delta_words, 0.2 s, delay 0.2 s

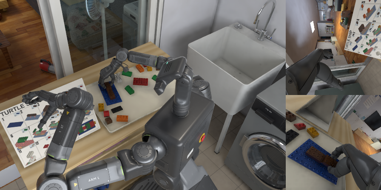R -171 1157 1205, -1 100 0, -91 -1 -41, 27, tips 16 25 124, 24 67 125, 7 66 125, -10 42 56, -22 42 51. L -372 789 656, -71 63 -33, 52 15 -84, 96, tips 15 12 123, 21 -106 124, 4 -106 125, -13 -107 122, -28 -104 102. Base. Camera 1201, 3 72 70, 100 -4 0

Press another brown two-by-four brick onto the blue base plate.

R right 1 down 9 near 1 tipaway 0 close 15t501516496i499493498m500491497r500500500l501499500 L right 0 tipaway 0 B500500500
